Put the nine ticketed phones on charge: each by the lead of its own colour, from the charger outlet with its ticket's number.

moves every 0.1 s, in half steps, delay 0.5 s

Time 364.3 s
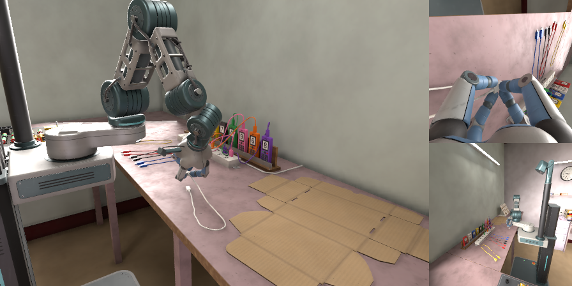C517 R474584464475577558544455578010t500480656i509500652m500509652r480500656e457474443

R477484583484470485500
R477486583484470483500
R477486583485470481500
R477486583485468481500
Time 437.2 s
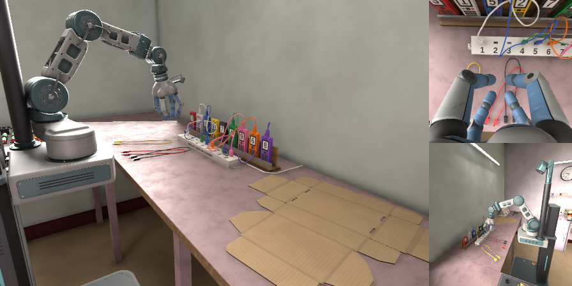C517 R446560562515598511483513402031t500474657i526500657m500525657r475500657e385473509

R435550439478502533500
R438548442478502531500
R443542445481502530500e525526508
R458532458487502523500e522522504
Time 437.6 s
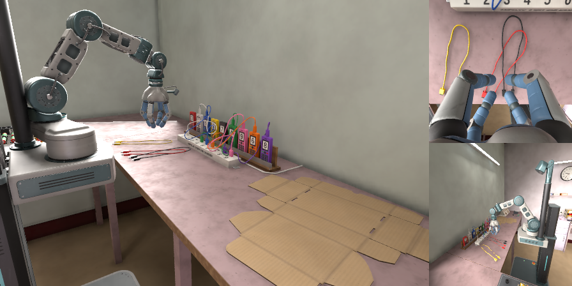C517 R431568548492600495480494402031t500474657i526500657m500525657r475500657e386473508

R473522473492500514500
R486510490496500507500
R495504496
hold
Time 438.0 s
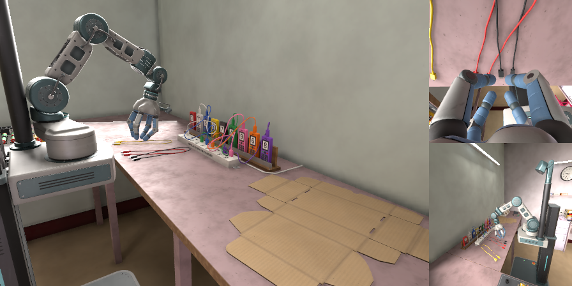C517 R416578535469593480483474405031t500474657i526500657m500525657r475500657e390475510

hold
hold
hold
hold
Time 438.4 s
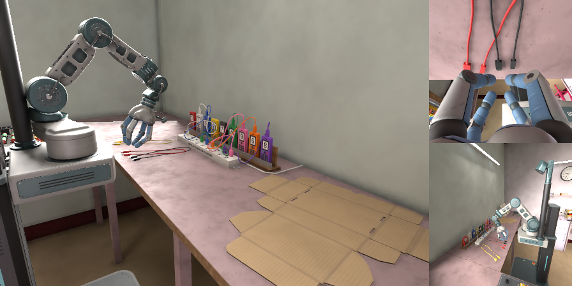C517 R411582530461588475485467407031t500474657i526500657m500525657r475500657e393478511

R499498502
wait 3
R502504501497498503500
R501508502493498508500
R503514503488498517500
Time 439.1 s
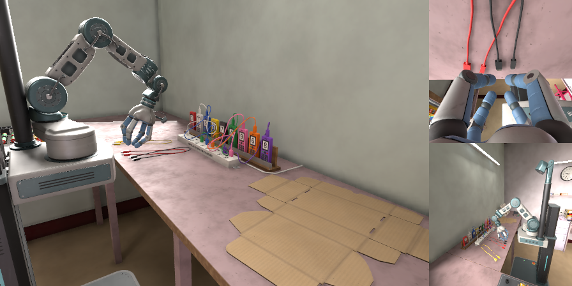C517 R411582530461588475485467407031t500474657i526500657m500525657r475500657e393478511

R503520505487496523500
R504524507484494526500
R502526507481494528500
R503526505482494524500
R503526505486496519500
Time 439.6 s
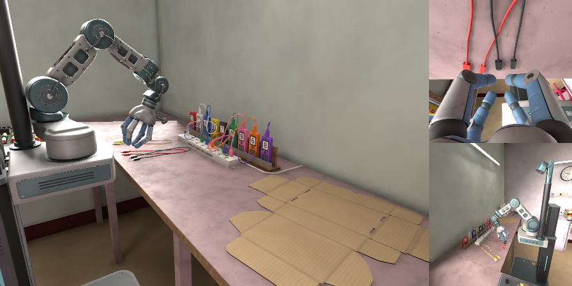C517 R411582530458587473487465407031t500474657i526500657m500525657r475500657e395480512

R501524502492498512500
R499522502496500507500
R500518500
R500514500
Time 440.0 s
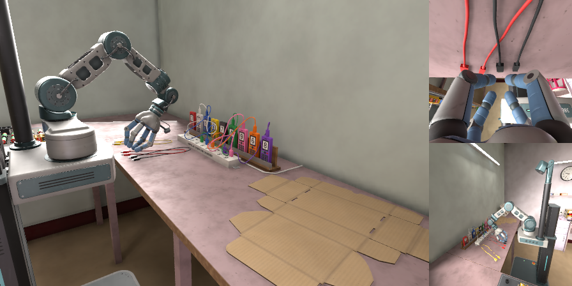C517 R411587531445574461498452412031t500474657i526500657m500525657r475500657e407489522

R500510500
R500510500
hold
Rt500497501i503500501
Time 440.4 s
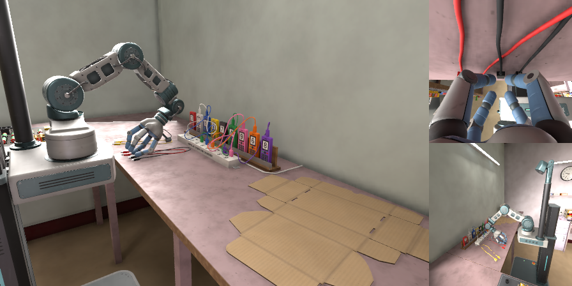C517 R411591532438565455505446416031t500474657i526500657m500525657r475500657e415497528

hold
Rt500496502i504500502
Rm500495500r505500500
Rt500497501i503500501
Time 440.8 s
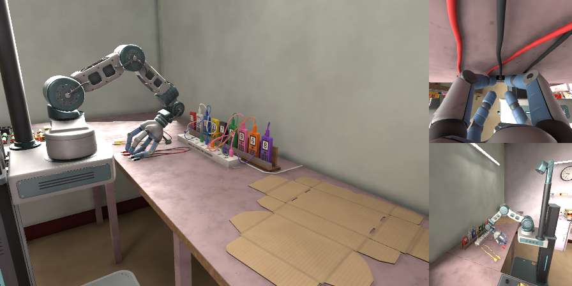C517 R411593532438564455505446416029t500477657i523500656m500525657r475500657e416499528

R500506500500500500500m500495500r505500500
Rt500499501i501500501m500499500r501500500
Rt500501500i497500499m500497498r504500498
Rm500497498
Rt500501500
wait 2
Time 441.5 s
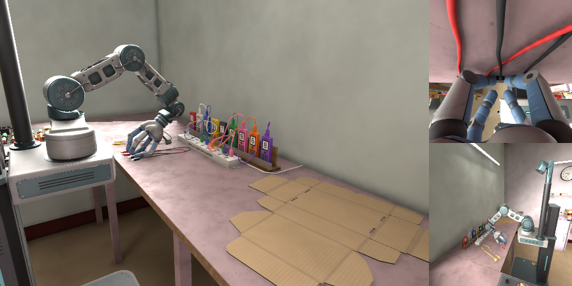C517 R411593532438564455505446416025t500477656i523500656m500521657r479500658e416499528

R498500499
R500494500e492502493
R501486496e490496491
R505480491
R515484479500502500500
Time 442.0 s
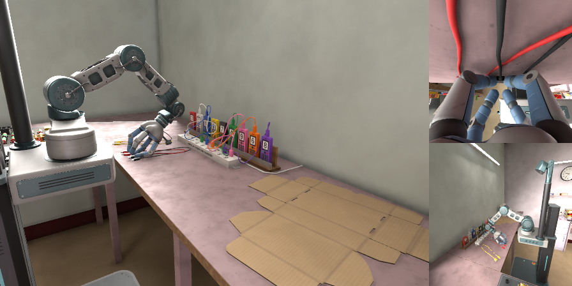C517 R412593532438564455505446416020t500478656i522500656m500518656r482500656e416499528

R521492471
R522500469500502500500
R518508476500502500500
R510514486
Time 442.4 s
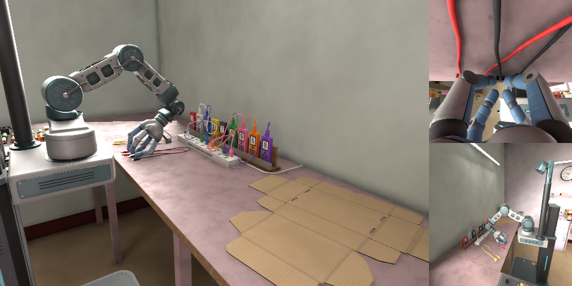C517 R412591531438564455505446416021t500477657i522500656m500518656r482500656e415499527

R504516495
R500514500
R500510500
R500506500
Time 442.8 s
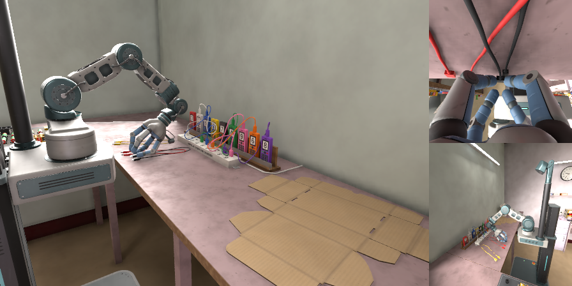C517 R416590526437564456503446416021t500477657i522500656m500518656r482500656e414498525

hold
hold
Rt500504498i494500498m500495498r505500498
Rt500514493i479500490m500480489r519500489
